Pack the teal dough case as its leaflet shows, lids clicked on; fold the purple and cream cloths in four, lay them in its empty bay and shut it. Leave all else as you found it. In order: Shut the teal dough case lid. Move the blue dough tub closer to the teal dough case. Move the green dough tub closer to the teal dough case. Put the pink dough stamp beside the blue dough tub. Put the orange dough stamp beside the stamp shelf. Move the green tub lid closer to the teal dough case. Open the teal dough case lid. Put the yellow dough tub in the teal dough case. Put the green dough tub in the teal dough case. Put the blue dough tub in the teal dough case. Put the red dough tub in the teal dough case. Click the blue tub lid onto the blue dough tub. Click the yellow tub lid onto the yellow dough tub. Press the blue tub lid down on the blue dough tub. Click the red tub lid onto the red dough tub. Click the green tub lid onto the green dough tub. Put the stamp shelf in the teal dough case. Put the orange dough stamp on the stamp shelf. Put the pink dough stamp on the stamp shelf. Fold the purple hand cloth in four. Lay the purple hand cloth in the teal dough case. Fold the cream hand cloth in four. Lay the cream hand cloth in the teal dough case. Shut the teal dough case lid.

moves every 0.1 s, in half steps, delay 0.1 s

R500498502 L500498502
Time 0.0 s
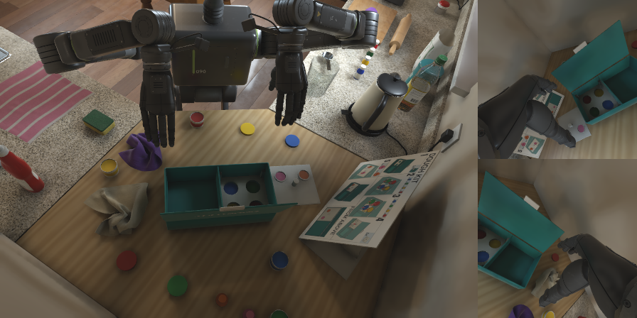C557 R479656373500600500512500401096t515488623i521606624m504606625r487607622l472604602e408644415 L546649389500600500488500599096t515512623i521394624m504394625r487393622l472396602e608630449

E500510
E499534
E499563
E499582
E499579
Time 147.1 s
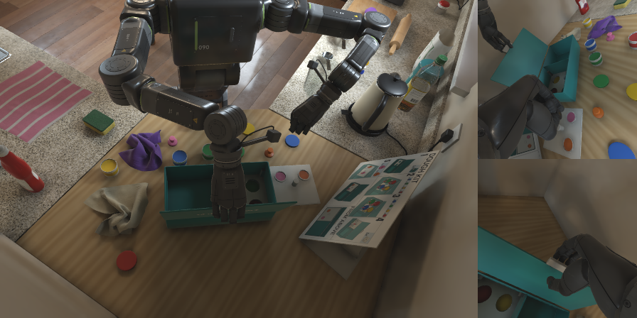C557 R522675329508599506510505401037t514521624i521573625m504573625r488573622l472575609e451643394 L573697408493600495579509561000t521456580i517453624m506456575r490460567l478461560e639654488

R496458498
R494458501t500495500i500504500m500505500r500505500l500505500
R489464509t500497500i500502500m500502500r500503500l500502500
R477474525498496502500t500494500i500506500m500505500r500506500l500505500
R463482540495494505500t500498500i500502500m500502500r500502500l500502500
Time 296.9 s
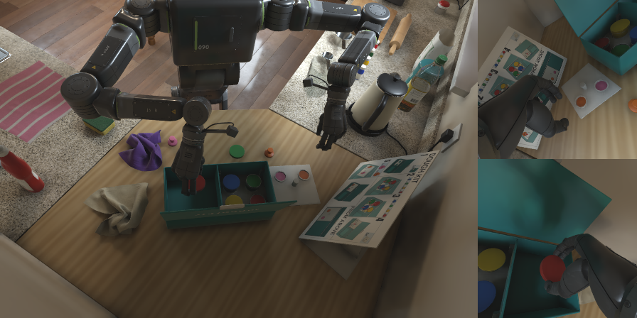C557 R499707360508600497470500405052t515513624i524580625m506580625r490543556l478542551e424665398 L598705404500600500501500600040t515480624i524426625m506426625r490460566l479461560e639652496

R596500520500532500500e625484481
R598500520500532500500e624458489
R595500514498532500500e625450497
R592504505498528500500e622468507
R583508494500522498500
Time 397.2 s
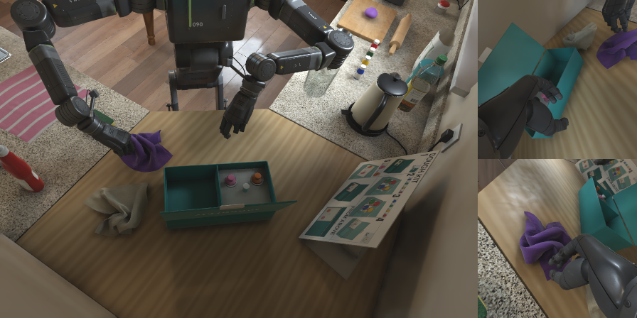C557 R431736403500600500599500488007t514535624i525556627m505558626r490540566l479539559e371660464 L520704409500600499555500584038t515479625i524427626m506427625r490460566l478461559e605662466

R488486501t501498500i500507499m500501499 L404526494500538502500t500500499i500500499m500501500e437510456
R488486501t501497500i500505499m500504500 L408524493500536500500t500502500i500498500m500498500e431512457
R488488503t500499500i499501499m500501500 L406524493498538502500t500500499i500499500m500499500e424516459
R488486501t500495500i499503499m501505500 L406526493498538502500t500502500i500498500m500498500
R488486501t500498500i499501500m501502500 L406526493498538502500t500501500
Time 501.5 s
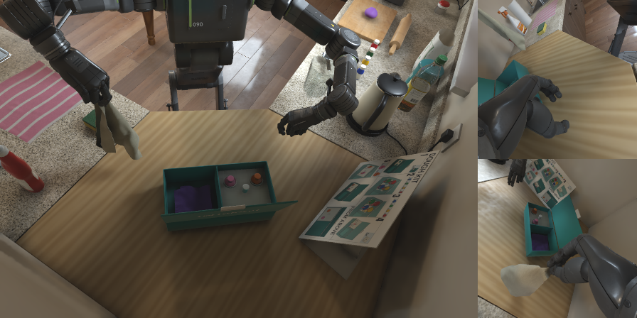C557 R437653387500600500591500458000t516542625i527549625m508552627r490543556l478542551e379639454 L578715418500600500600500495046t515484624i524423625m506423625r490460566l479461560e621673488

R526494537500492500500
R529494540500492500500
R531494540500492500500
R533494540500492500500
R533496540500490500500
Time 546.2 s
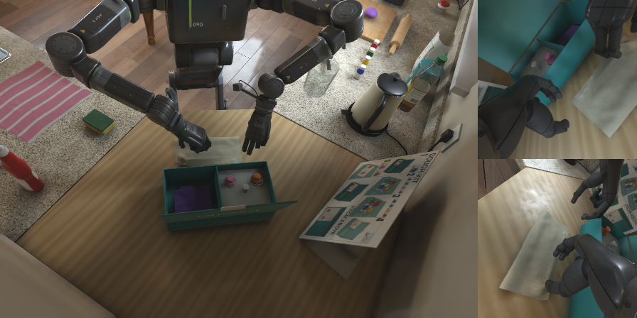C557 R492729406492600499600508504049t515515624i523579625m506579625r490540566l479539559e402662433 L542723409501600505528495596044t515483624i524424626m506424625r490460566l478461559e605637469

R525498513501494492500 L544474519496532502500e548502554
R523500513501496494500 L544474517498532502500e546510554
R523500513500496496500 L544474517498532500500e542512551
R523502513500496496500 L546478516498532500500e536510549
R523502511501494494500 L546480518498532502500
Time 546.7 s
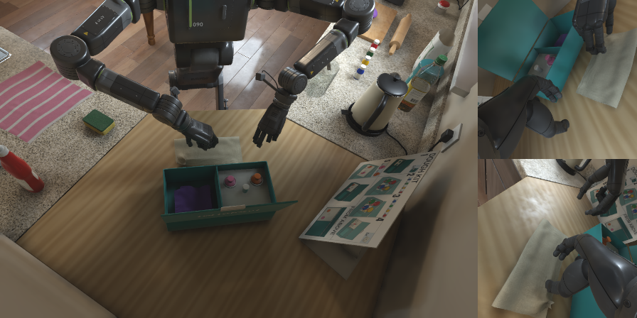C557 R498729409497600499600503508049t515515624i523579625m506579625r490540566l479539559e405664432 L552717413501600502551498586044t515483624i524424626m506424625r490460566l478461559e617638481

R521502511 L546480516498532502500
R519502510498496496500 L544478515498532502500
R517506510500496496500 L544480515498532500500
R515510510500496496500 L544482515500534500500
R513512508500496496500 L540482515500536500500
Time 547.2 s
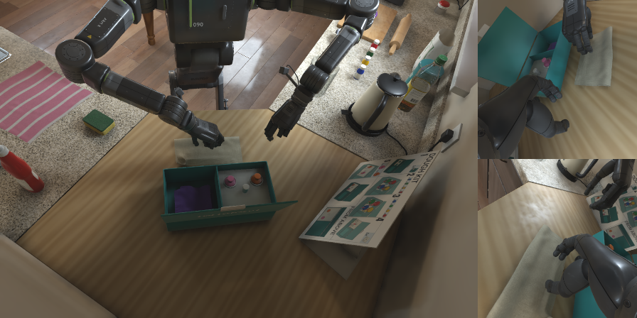C557 R503730411501600500599499512049t515515624i523579625m506579625r490540566l479539559e407666431 L563713416500600500571500570044t515483624i524424626m506424625r490460566l478461559e624641492

R511516507 L537484514500534500500
R507520507 L531486512500530500500
R505520507 L523490511500524500500
R502514504 L515492508500516500500
L507494505500510500500
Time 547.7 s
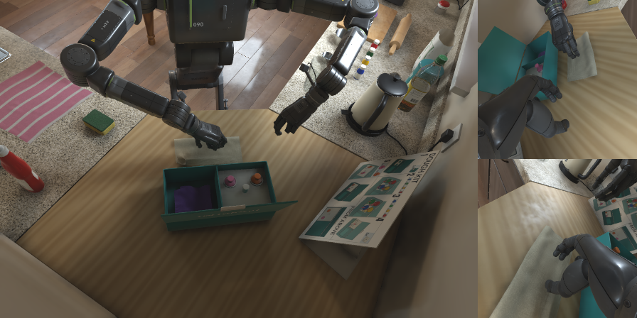C557 R506734412502600500599498514049t515515624i523579625m506579625r490540566l479539559e409669431 L571710419499600500586501551044t515483624i524424626m506424625r490460566l478461559e627646497

R500502502 L502496502
hold
hold
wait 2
R498496502500498500500
R496496502
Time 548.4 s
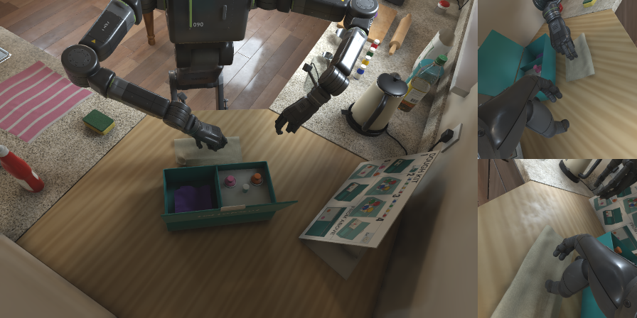C557 R506735412502600500599498514049t515515624i523579625m506579625r490540566l479539559e410669430 L572710419499600501587501549044t515483624i524424626m506424625r490460566l478461559e627647497

L496498502
R496498502
hold
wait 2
R498502502
R498504502
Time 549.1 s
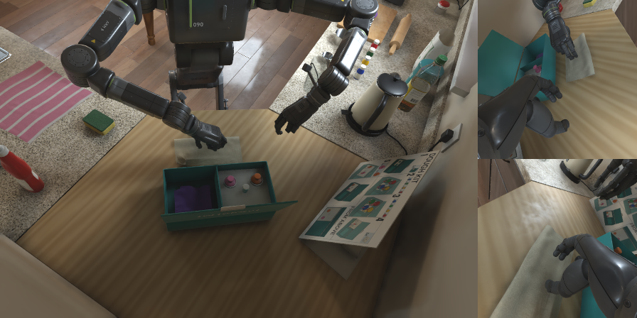C557 R506735412502600500599498514049t515515624i523579625m506579625r490540566l479539559e410669431 L572710419499600501587501549044t515483624i524424626m506424625r490460566l478461559e627647497

R498508502
R500508502t500499500i500501500m500501500
R500512502
R500512502500502500500
R498514502
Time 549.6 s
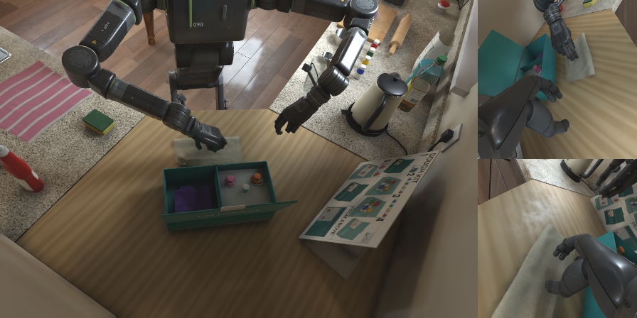C557 R506737412502600500599498514050t515514624i523579625m506580625r490540566l479539559e410671431 L572710419499600501587501549044t515483624i524424626m506424625r490460566l478461559e627647497

R498512502
R498508502500500498500
R500504502
hold
R500500502
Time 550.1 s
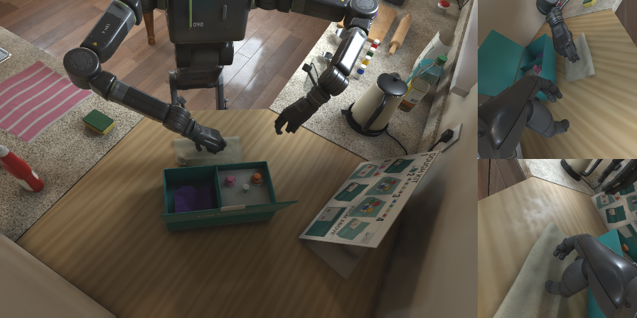C557 R506740412502600500599498514051t515514624i523579625m506580625r490540566l479539559e410672431 L572710419499600501587501549044t515483624i524424626m506424625r490460566l478461559e627647497

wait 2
R498502502
R498504502
R498506502
R498506502
R498506502
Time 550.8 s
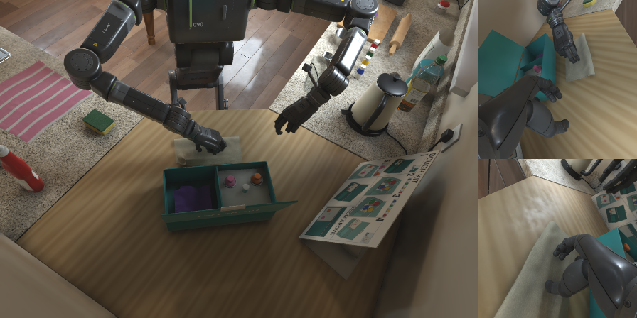C557 R506741412502600500599498513051t515514624i523579625m506580625r490540566l479539559e410673431 L572710419499600501587501549044t515483624i524424626m506424625r490460566l478461559e627647497

R498508502
hold
hold
hold
Rt500505500i500498500m500498500
Rt501515499i500493500m500493499r500500498l500500498
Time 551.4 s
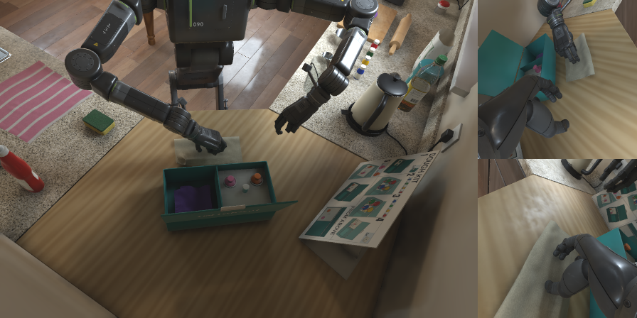C557 R506742412502600500599498513051t515514624i523579625m506580625r490540566l479539559e411673431 L572710419499600501587501549044t515483624i524424626m506424625r490460566l478461559e627647497

Rt502525495i499488498m500489497r500500497
Rt502530493i499486498m500487497l501500497
Rt502522494i499488498m500489498r500500497
Rt500507499r500500497l501501497
Rt499497503i500497500m500497501r500500497
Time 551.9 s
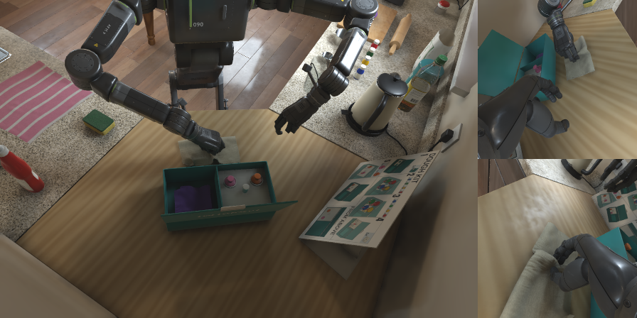C557 R506742412502600500599498513008t517543618i522565623m506565622r490540563l479539556e411674431 L572710419499600501587500549044t515483624i524424626m506424625r490460566l478461559e627647497

Rt499493503m500500501
Rt499492503i501502501m500502502r499500500l501500500
Rt499489503i501504502m500504502r500500503l500499503
R496504502500500498500t499487503i501506502m500505502r500500504l500499504
Rt499488503m500505502r500500504
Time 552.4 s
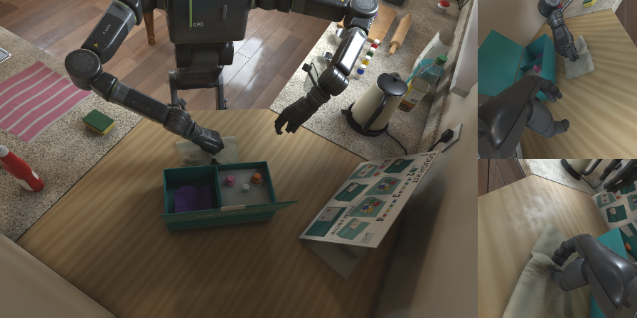C557 R506742412503600500599497513012t516537622i523563624m506564624r490540561l479540555e411674431 L572710419499600501587501549044t515483624i524424626m506424625r490460566l478461559e627647497

Rt499489502i501505501m500504501l500500503
R496506503t499488502r500500502
Rt499488502i501502500 L498498500500500498500
Rt499489502
Rt500490502i500499500m500499500
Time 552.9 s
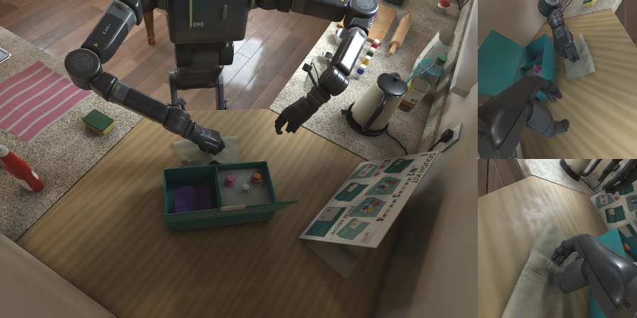C557 R506742412504600500599496513026t515528624i524569625m506569625r490540566l479539560e410674431 L572710419499600501587500549044t515483624i524424626m506424625r490460566l478461559e627647496

Rt500490502
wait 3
R494508503
R494506503i500501500m500501500
R494502503t501493500
R494498503500498500500t501493500e500492498
R494494503
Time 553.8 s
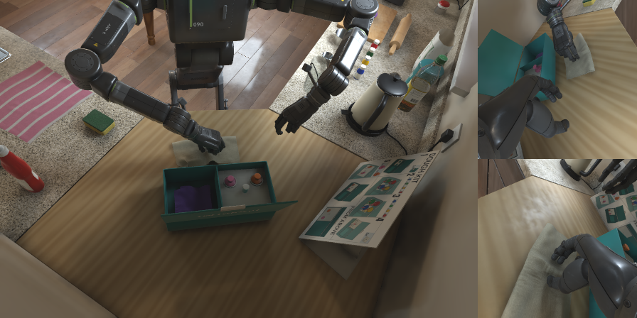C557 R506741412503600500599497513032t515522625i524569625m506569625r490540566l479539560e411673431 L572710419500600501587500549044t515483624i524424626m506424625r490460566l478461559e627647496

R496488503500498500500i500501500m500501500
R498486502t500501500
R498486502500498500500t500504500i500502500m500502500
R498490502t500505500
R496490502500498500500t500501500i500504500m500504500
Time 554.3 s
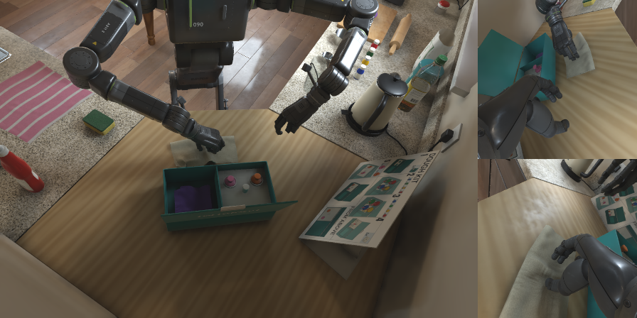C557 R506739412503600500599497515037t515519625i524570626m506570625r490540566l479539560e410672431 L572710419500600501587500549044t515483624i524424626m506424625r490460566l478461559e627646496

R494492501502496500500t500494500i500509500m500509500
R490492501t500499500i500502500m500502500
R490498501500496500500t500495500i500504500m500504500
Rt500493500i500506500m500506500
R496504502
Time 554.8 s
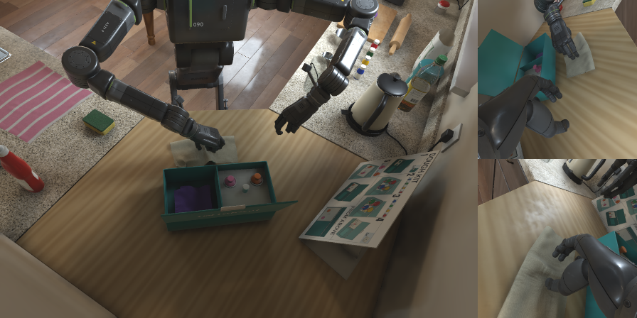C557 R504738412503600501598497517044t515518625i524576626m506576625r490540566l479539560e409671431 L572710419500600501587500549044t515483624i524424626m506424625r490460566l478461559e627646496

R496506502
R498508502
R498506502
hold
hold
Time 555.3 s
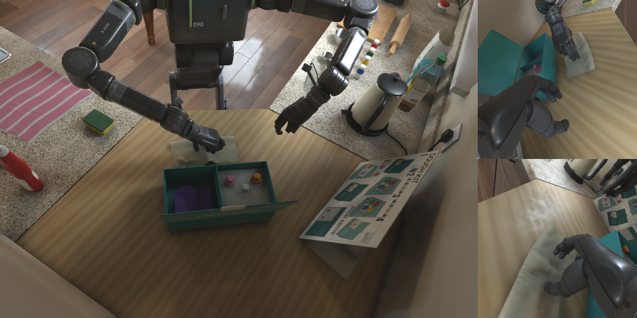C557 R504740412503600501598497518057t515511625i524583626m506583625r490540566l479539560e409672431 L572710419500600501587500549044t515483624i524424626m506424625r490460566l478461559e627646496

hold
R498498500
R496498500500498500500
R494500499
R494500499
R494498499
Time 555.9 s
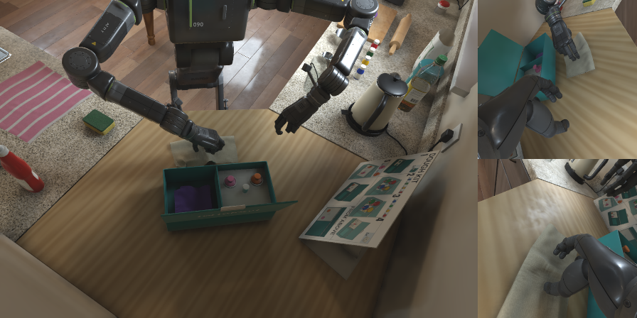C557 R503740412502600501598497519057t515511625i524583626m506583625r490540566l479539560e409672431 L572710419500600501587500549044t515483624i524424626m506424625r490460566l478461559e627646496

R494498499500498500500
R494498499
R494498499
hold
hold
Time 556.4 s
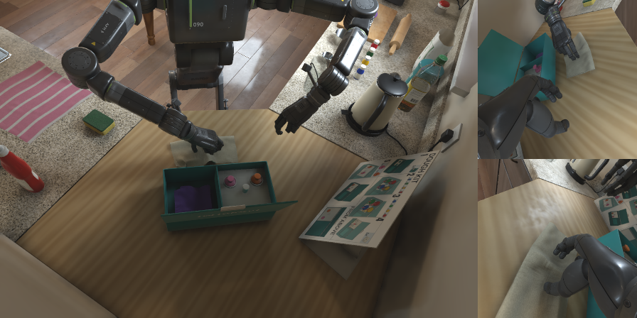C557 R502740411502600501598498519057t515511625i524583626m506583625r490540566l479539560e409673432 L572710419500600501587500549044t515483624i524424626m506424625r490460566l478461559e627646496

hold
R498502502
R498506502
R498510502
R498510502
R498510502
R498512502t499500499
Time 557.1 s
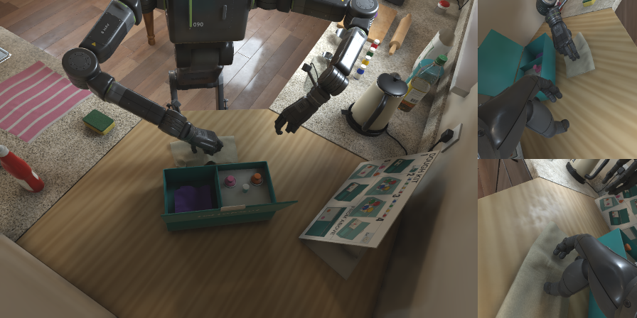C557 R502741411502600501598497519058t515510625i524583626m506583625r490540566l479539560e409673432 L572710419500600501587500549044t515483624i524424626m506424625r490460566l478461559e627646496

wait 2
Rt499501500
Rm500501500
Ri499501500
hold
Rt498502501
Rt499506501i500498500m500498500
Rt500513499i500494499m500494499r500500498l500500498
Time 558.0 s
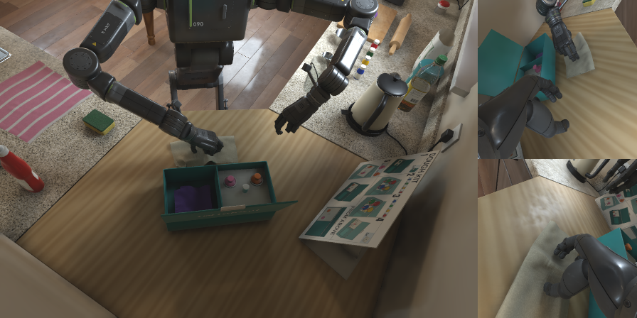C557 R502742411502600500598498519059t516510624i523583626m506583625r490540566l479539560e410673432 L572710419500600501587500549044t515483624i524424626m506424625r490460566l478461559e627646496

Rt501523497i500490499m500490498r500500497
Rt501531494i499486498m499487497l501500497
R500510504t502527494i499487498m499488497r500500497
Rt501510498i500492499m500492499r500500497l501501497
R496506503500500498500t500499501i500497500m500498501l500500499
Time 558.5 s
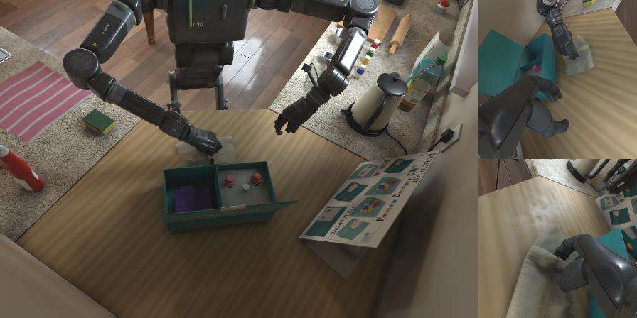C557 R503742411502600501598497519012t517541619i523568623m506567622r490540562l479539557e410674432 L572710419500600501587500549044t515483624i524424626m506424625r490460566l478461559e627646496

Rt499488503i501503501m500504502r500500501l500500501
Rt498482504i501506502m500507502r499501504l500499502
Rt498482504i501507502m501508502r500500504
Rt499483503i501507502m501506502r500500502l500500502
Rt499484503i501506501r500500502
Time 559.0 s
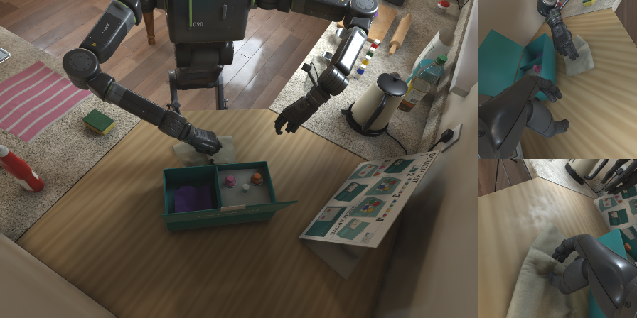C557 R503742411504600501598496519029t515529622i524572625m506573625r490540565l479539557e409674432 L572710419500600501587500549044t515483624i524424626m506424625r490460566l478461559e627646496

Rt499484502
Rt499485502l500500501
Rt500486501i500499500l500500501
hold
Rt500489501i499498500m500499500
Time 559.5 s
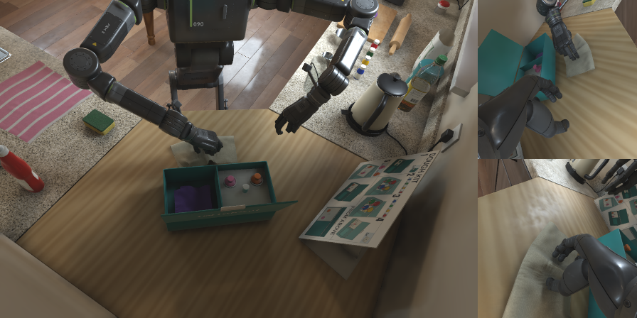C557 R503741411503600500598497519042t515518624i524576626m507575625r490540566l479539559e409674432 L572710419500600501587500549044t515483624i524424626m506424625r490460566l478461559e627646496

hold
Rt500492501
Rt501503500i500497500m500498500r500500499
Rt501511499i500495499m499496499r500500497l500501498
Rt501516497i500493498m499494498l501500497
R496508503t501512498i500495499r500500497l501501497
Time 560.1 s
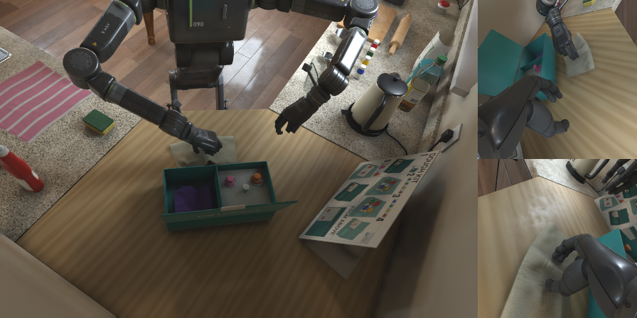C557 R503741411502600500598498519040t515518624i523572625m506573625r490540565l478539559e409674432 L572710419500600501587500549044t515483624i524424626m506424625r490460566l478461559e627646496

R498502504
R500494504t501499501i500502501m500501501r499500500l500500501
R500486504t500493502i500506501m501505502r500500502
R500480504t500490502i500507501m501507502l500499503
R498476502500500498500t500493501m500504501r500500502l500500502
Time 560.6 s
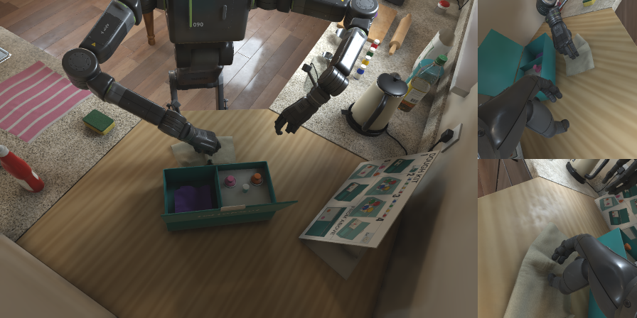C557 R502741411503600501598497520029t515526624i523570625m506570625r490540564l479539557e409674432 L572710419500600501587500549044t515483624i524424626m506424625r490460566l478461559e627646496

R498478502t500496500i500503500m500503500r500500502
R498480504t500498500l500500501
R499484506500498500500t500497500i500503500m500503500
R497486510500496500500
R496488514t500496500i500504500m500504500
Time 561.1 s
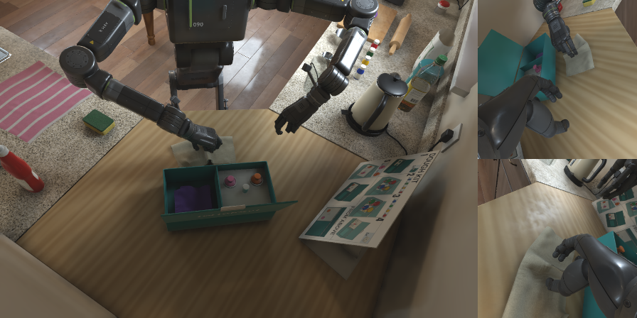C557 R502737411503600501598496520043t515518625i523576625m506576626r490540566l478539560e408672432 L572710419500600501587500549044t515483624i524424626m506424625r490460566l478461559e627646496

R494488519500496500500e492488501
R493490523t500495500i500504500m500504500
R493492523500496500500t500497500i500502500
R495496522t500497500i500503500m500503500
R496500520
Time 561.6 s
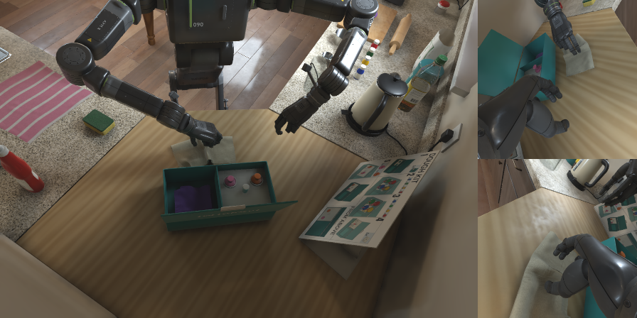C557 R501735415503600501597497523054t515512625i524581625m506581626r490540566l478539560e406670432 L572710419500600501587500549044t515483624i524424626m506424625r490460566l478461559e627646496

R496506518500498500500
R494508513
R495508509500498500500
R497506506500498500500
hold
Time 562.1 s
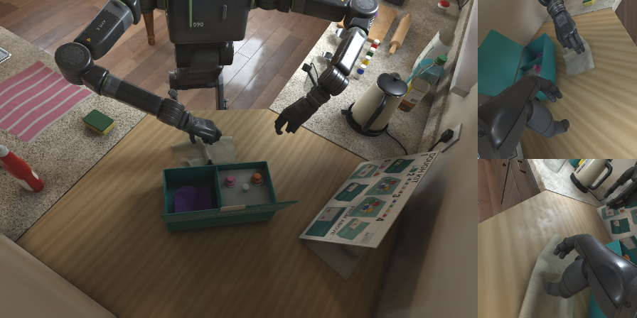C557 R501736419503600501597497524057t515511625i524583625m506583626r490540566l478539560e405670433 L572710419500600501587500549044t515483624i524424626m506424625r490460566l478461559e627646496

hold
hold
R498502504
R498506504
R496508503
R496508502
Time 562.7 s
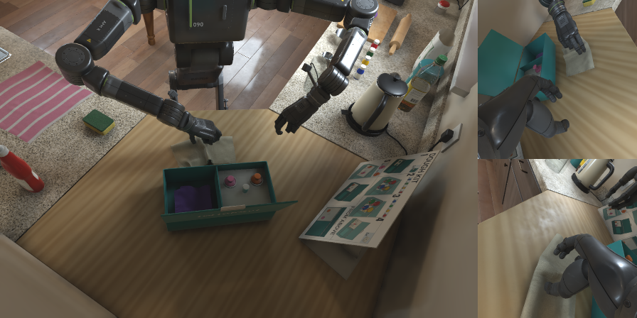C557 R500737419503600501597497525057t515511625i524583625m506583626r490540566l478539560e405671433 L572710419500600501587500549044t515483624i524424626m506424625r490460566l478461559e627646496

R496508502498500502500
R498508502
R498506502
R498506502
hold
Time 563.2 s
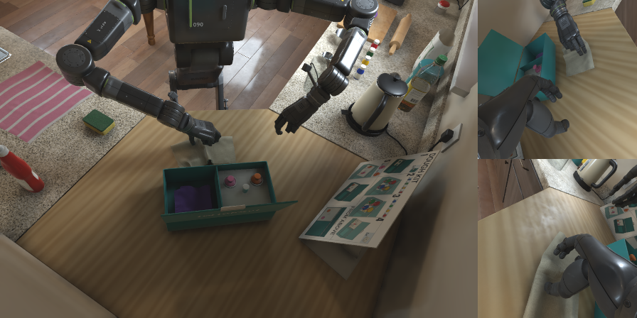C557 R500739419502600500597498525057t515511625i524583625m506583626r490540566l478539560e405672433 L572710419500600501587500549044t515483624i524424626m506424625r490460566l478461559e627646496

hold
hold
R498502502
R498506502
R500508502
R500508502
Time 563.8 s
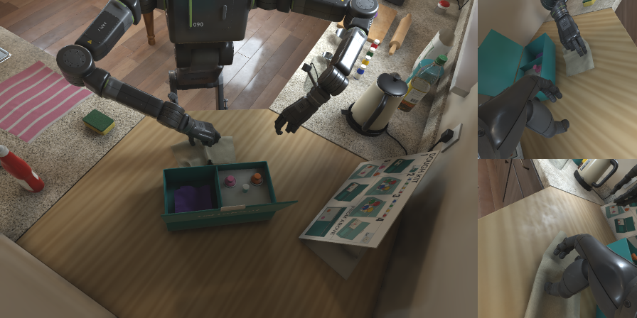C557 R500741419502600500597498525057t515511625i524583625m506583626r490540566l478539560e405673434 L572710419500600501587500549044t515483624i524424626m506424625r490460566l478461559e627646496

R500508502
R498510502
hold
hold
hold
